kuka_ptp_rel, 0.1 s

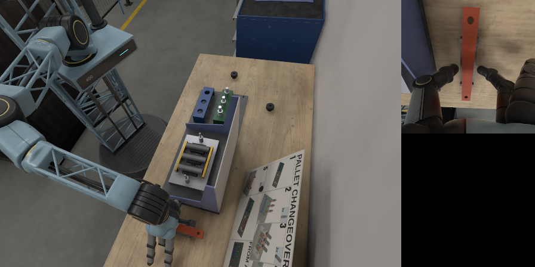R joints 55 82 71 75 104 -74 -94, 817 -288 26, -1 1 -100, 36 -93 -1, 41, tips 0 -34 176, 30 122 159, 0 31 178, -30 123 158. Torso joints 558. Camera 1067 -304 849, -41 38 -83, 79 61 -11

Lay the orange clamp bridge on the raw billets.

GRIP(27.3)
SET_thumb({thumb_x 0.0, thumb_y 3.7, thumb_z 0.0})
SET_middle({middle_x 0.0, middle_y -3.6, middle_z 0.0})
